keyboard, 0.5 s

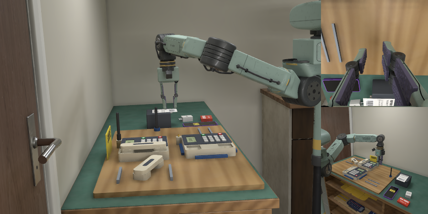R 24 286 1623, 1 100 0, -100 1 -2, 28. Base. Camera 436, -1 18 98, 100 5 0

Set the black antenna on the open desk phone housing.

> a52 f7 w95
